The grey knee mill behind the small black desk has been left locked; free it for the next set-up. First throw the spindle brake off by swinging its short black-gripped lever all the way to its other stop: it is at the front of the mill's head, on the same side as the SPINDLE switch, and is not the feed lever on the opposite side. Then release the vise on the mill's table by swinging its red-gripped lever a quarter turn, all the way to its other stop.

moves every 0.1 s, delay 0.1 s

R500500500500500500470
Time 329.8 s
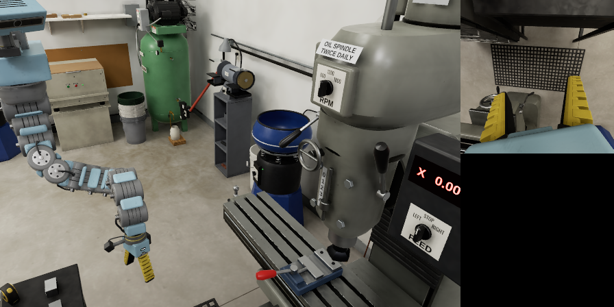C528 R427722453500599488428509568092e400670510

R500493498499502498500
R500481493498505495500
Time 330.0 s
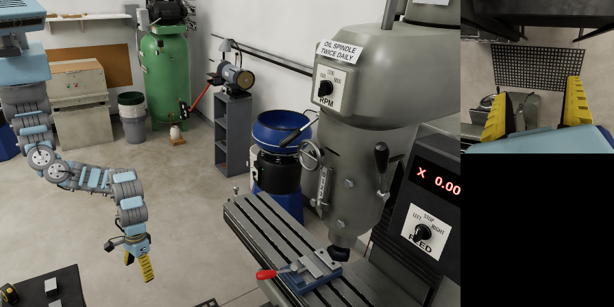C528 R427722453501599488428509569084e400670510

R500469488498508492500
R500460483497510490500
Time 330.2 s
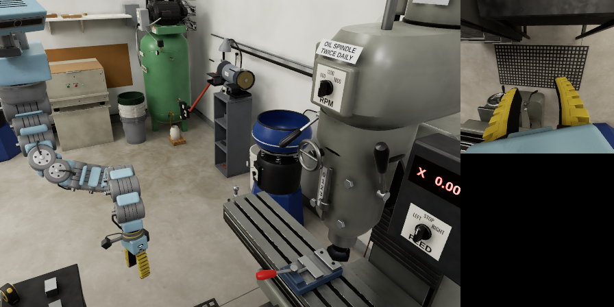C528 R427716451505599486432514572062e400668510

R500456482496511489500
R500455482496512489500
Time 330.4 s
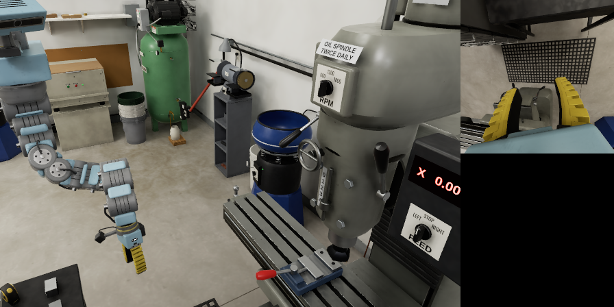C528 R427707447512598483439521577062e400664509

R500454482496512489500
R500454481496512488500
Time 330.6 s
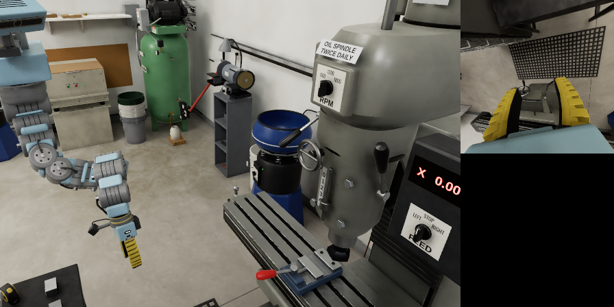C528 R427697443519596478449528581062e401659508

R499454480496513488500
R499454480495513489500
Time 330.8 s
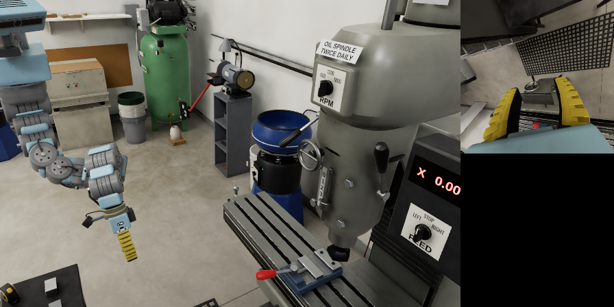C528 R426687439525593474459535584062e401654506

R500454481495512489500
R500455481496512488500
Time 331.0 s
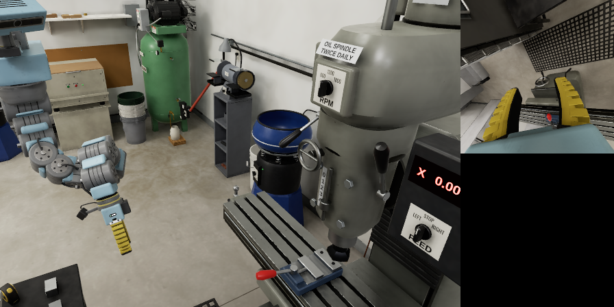C528 R426676435530590468471541586062e401649505

R500453480496512488500e499476494
R499453480495512489500
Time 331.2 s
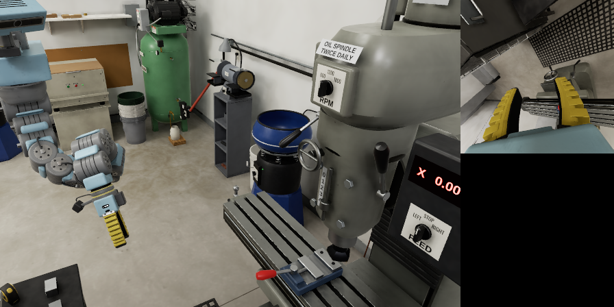C528 R426666431535586462483546587062e401644503

R501456479496513488500
R500454479496513488500
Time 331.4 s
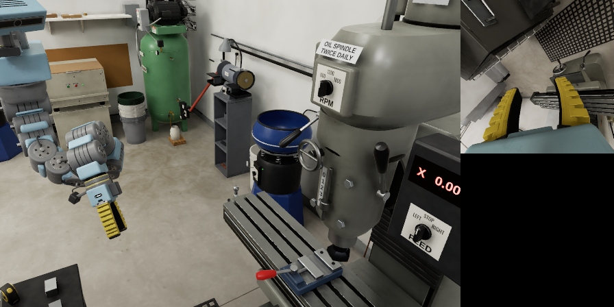C528 R426656427539581456495550587062e401638502

R500458484496510489500
R500469487497508492500
